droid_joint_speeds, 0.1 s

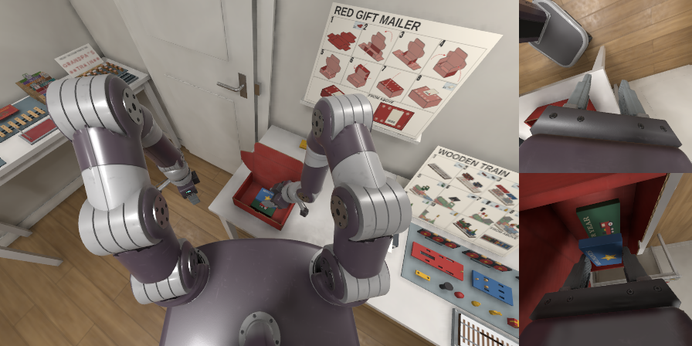R joints -9 29 33 126 -43 -40 -8, 352 -41 101, 28 49 -82, -86 51 1, 57. L joints 13 20 19 126 0 15 -73, 340 252 147, 0 0 -100, 87 50 0, 50. Torso joints 751. Base. Head 0 57. Camera 11 1 813, 54 0 -84, 0 -100 0

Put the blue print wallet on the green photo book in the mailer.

[0.05, 0.50, 0.25, -0.43, 0.11, -0.32, -0.26, 0.43, 0.01, -0.01, 0.01, 0.01, 0.01, -0.01, -0.02, 0.47, 0.001, 0.000, 0.000, 0.00, 0.00, 0.00]
